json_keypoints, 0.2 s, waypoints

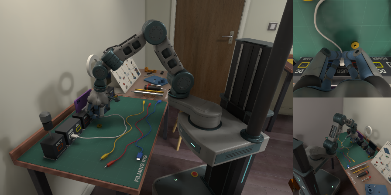R 539 -248 845, 16 -11 -98, 97 20 14, 11, tips 0 -11 155, 10 0 154, 0 19 157, -21 0 158. Base. Camera 551 588 1361, -29 -84 -46, -95 32 0
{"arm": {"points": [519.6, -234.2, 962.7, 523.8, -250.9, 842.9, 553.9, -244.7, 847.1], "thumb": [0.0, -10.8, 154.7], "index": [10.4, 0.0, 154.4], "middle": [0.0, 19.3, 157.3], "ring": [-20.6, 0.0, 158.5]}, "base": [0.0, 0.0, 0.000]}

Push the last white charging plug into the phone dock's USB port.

{"arm": {"points": [528.0, -239.3, 962.4, 539.6, -255.8, 843.7, 558.9, -251.8, 846.7], "thumb": [0.0, 7.3, 143.7], "index": [-17.6, 0.0, 134.4], "middle": [0.0, -15.7, 133.3], "ring": [17.3, 0.0, 132.5]}}
